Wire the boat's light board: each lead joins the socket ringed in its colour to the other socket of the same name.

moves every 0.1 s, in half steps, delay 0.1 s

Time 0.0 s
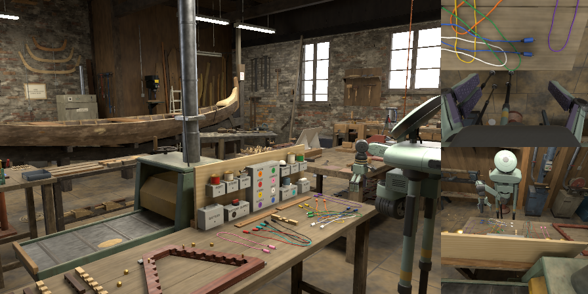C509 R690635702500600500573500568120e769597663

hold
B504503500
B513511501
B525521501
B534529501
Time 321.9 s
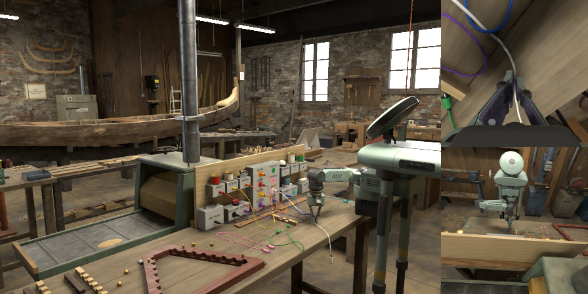C509 R620668671500600500600500491003e701620709

hold
hold
hold
hold
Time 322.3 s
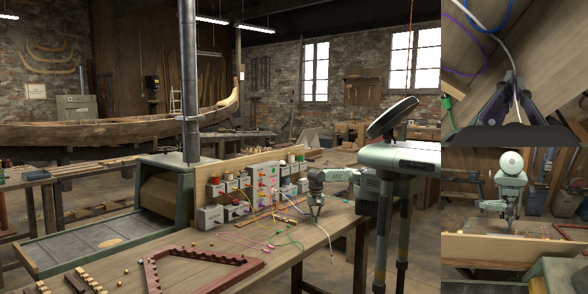C509 R620668671500600500600500491003e701620709

R505494506
R512484511e518490490
R523466520
R533452529e550468470
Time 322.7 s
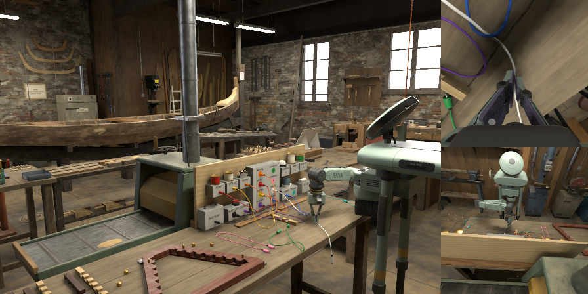C509 R622666673500600500600500491003e703620709

R539444535e563454459
R541442538e562446452
R539450543e556454452
R538462547e548472458
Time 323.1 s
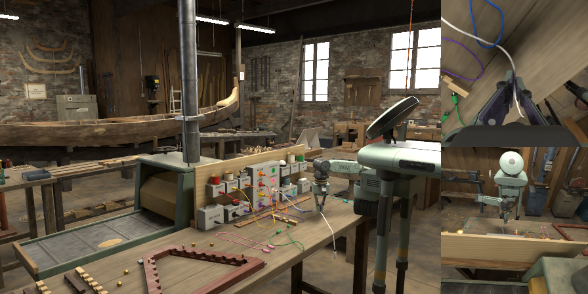C509 R630654680500600500600500491003e715612701

R539478554e549478455
R542488564e546488458
R542494570e540494463
R543494574e537486460
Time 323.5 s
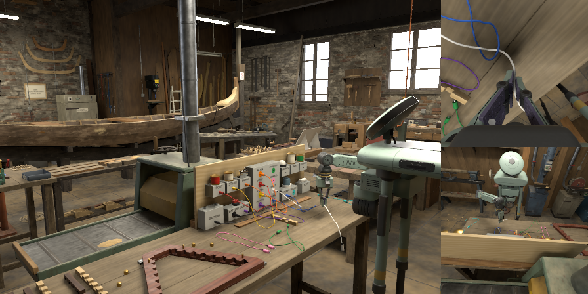C509 R638650692500600500600500491003e726607691

R543494574e529490467
R544494573502500499500e521502479
R536498569
R526504567
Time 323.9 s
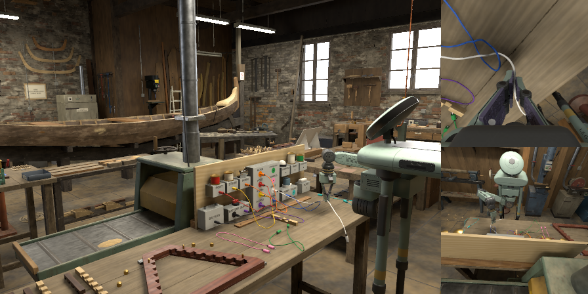C509 R648649710500600499600500491003e733607685

R509514566
R496522569
R486530573
R483532575e469512532
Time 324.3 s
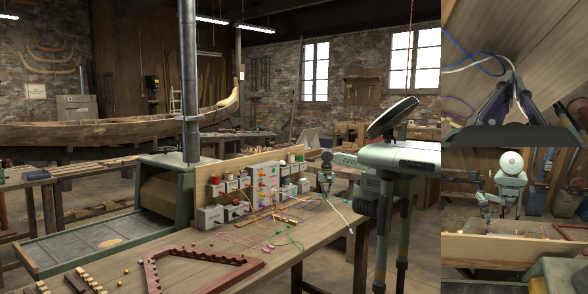C509 R649652722500600499600500491003e731610688

R480534578e466508532
R480534575
R482532571
R484528564
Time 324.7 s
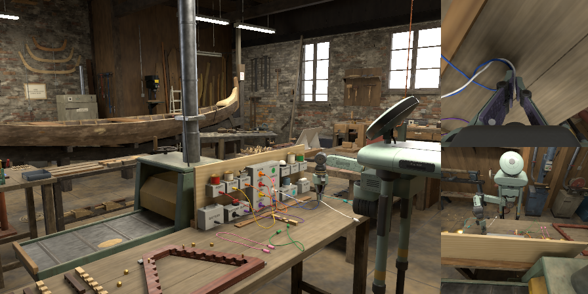C509 R645660740500600499600500491003e722614696

R486522549
R491512529
R496506514
hold
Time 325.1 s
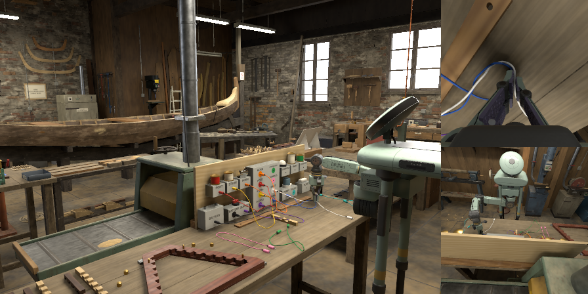C509 R643663747500600500600500491003e718616700

hold
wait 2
R493500501500496500500
R486498502500492500500
R476498505500486500500
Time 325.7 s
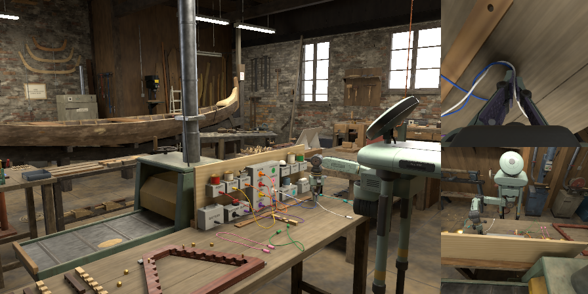C509 R643663748500600500600500492003e718616700

R465498509500480500500
R459500511500476500500e464496520
R461500510500476500500
R471498509501482502500
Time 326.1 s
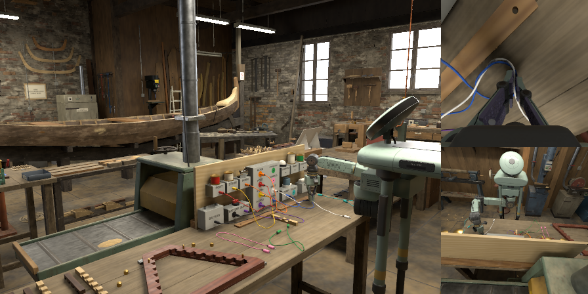C509 R635663750501600500600500508003e710616704

R483498504501488502500
R491498502
hold
R500500500
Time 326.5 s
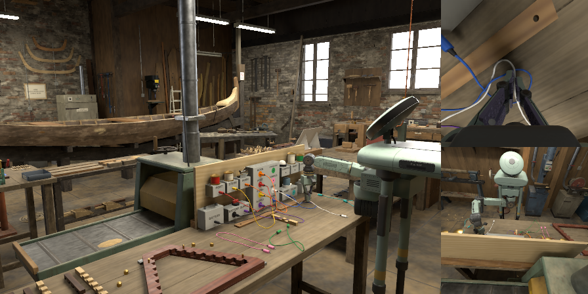C509 R632663750500600500599500515003e709616705

hold
hold
R500500500500500500519
hold
hold
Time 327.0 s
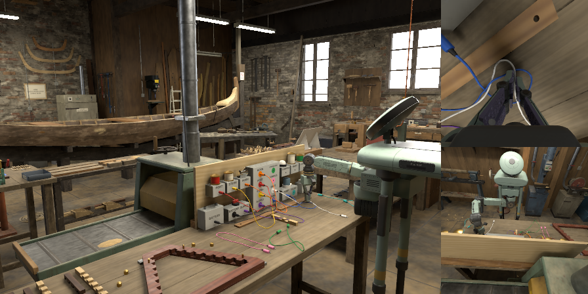C509 R632663750500600500599500515006e709616705

hold
hold
hold
R500498500499500498523
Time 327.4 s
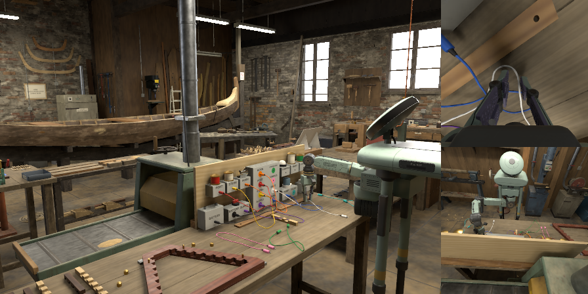C509 R632663750500600500599500515023e709616705

R500480500
R500458500
R500428500e490460495
R500408500e486450493
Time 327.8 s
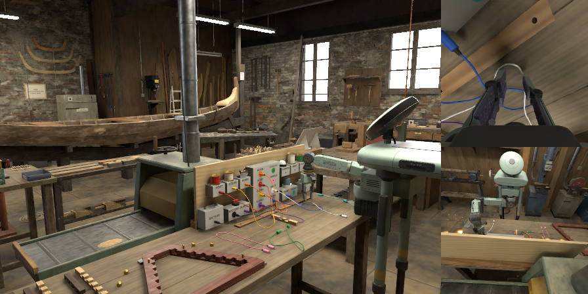C509 R632657750500600500599500515041e707612705

R501406502e486454493
R508424509500498500500e488464495
R522462526503490500500e500484494
R539492545507482502500e513502494
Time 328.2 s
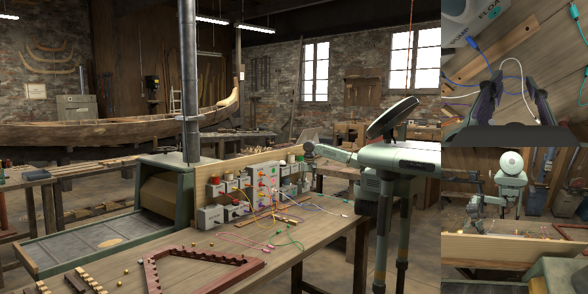C509 R633639752500600500599500517046e705604704

R559516565510472502500e528520492
R572522580514462504500e533528493
R580524590515454505500e535532491
R581526591517452507500e533536493
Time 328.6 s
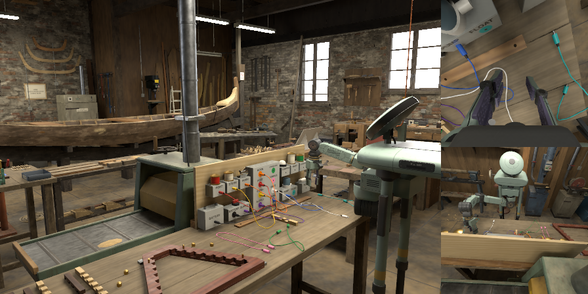C509 R643641764498600506594500535046e709607703

R580534590515452508500e526540496
R575542583513456510500e520542499
R560552570512462508500e514544501
R544554551510472505500e511538498
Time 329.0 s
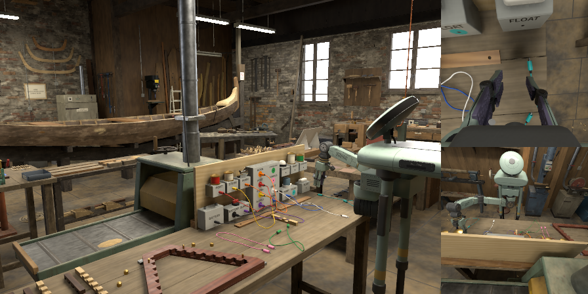C509 R661649784487598514575501567046e715618702

R527546532505484503500e507528499
R510528512504494502500
R501512502
R500504500
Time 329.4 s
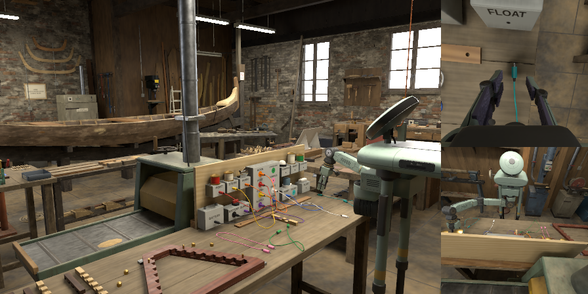C509 R666657789483597516567500574046e716621702

hold
hold
hold
R500514500500500500485
R499530498498502501500
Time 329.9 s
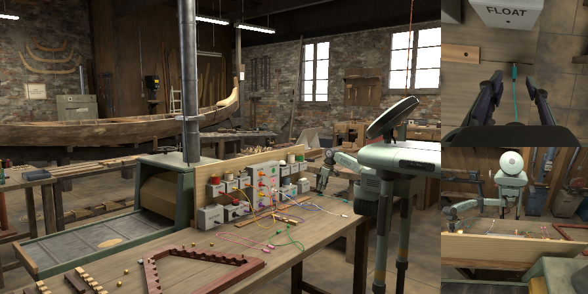C509 R666658789483597516567499574045e717622702

R499542498
R499542498
R500532500
R501520502
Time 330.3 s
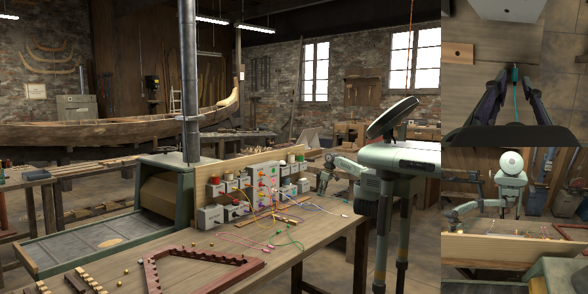C509 R666666789483597516568500574031e718627702

hold
R500502500
R500502500500500500477
hold
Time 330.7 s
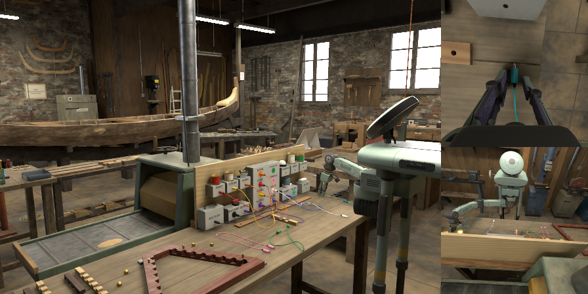C509 R666667789482597516568500574031e718628702

hold
hold
hold
hold
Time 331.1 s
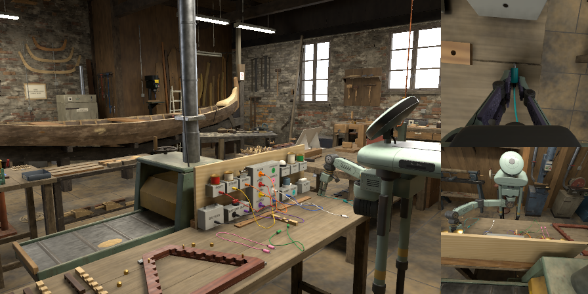C509 R666667789482597516568501574013e718628702

hold
hold
R500480500e497482503
R497460500e494470502
R483440504500502500500
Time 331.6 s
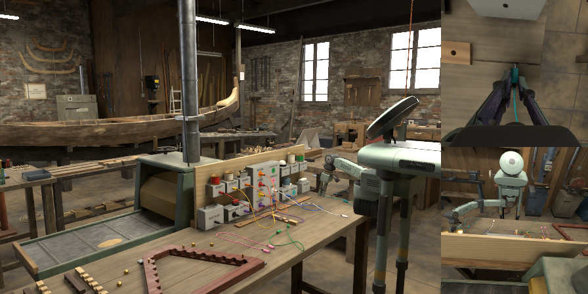C509 R666666789482597516568501573013e718627702

R465440512500506500500
R447466522500510500500
R441496527503512500500
R456516522
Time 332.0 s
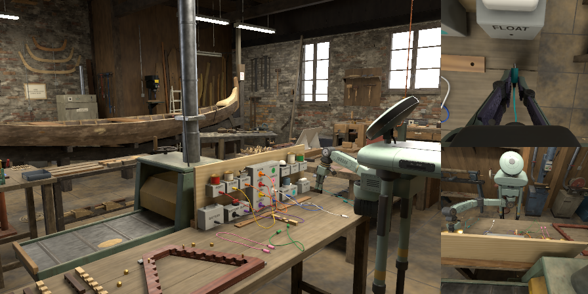C509 R660655792483597516571501571013e711620705

R476516515
R494510508500502500500
R498504501
R500500500500500500500
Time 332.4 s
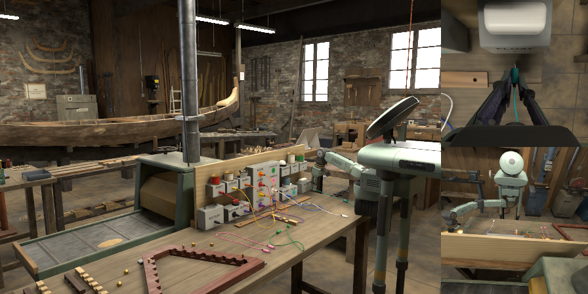C509 R653658795484597518573500568013e705622708

R502500499
hold
hold
hold
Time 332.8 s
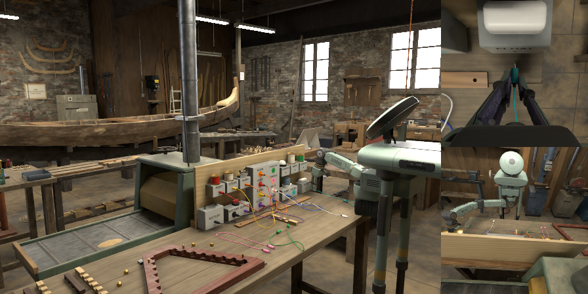C509 R654658795484597518573500568013e706622708

R495500504
R494500508500498500500
R489500512500496500500
R487500516500496500500e478492505
R485500516501496502500
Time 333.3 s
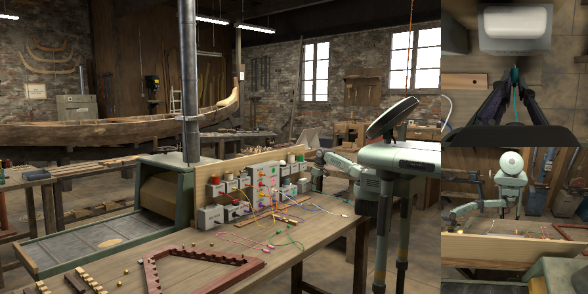C509 R652658797483597517572500569013e703622709

R489500515
R489500512
R489500512
R489502515504500502500
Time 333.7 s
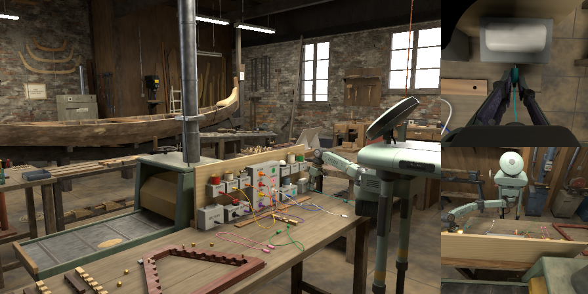C509 R650658800482597517571501570013e699621710

R486502517507500505500
R486502520
R484504522507500505500
R486504517
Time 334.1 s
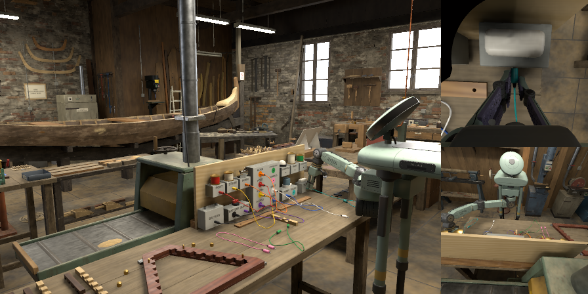C509 R649658801481597518571501571013e697621711

R491504513
R495502507503502500500
R500500500500502497500
R502500499
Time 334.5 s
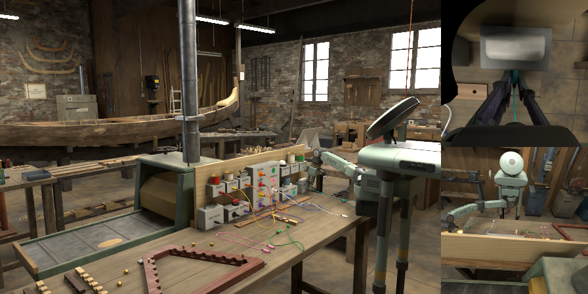C509 R648658801481597518570501571013e696621711

hold
hold
R500500500499500498500
hold
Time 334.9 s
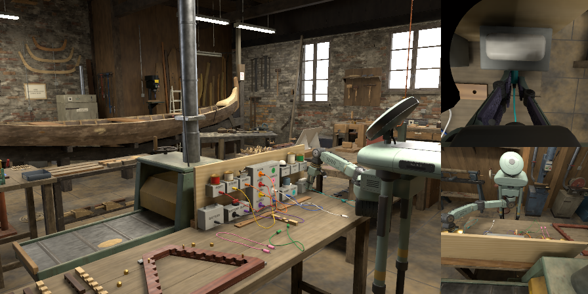C509 R648658801482597518571500571013e697621711

R500500500499500498510
R503500500500500500506
hold
R500500500
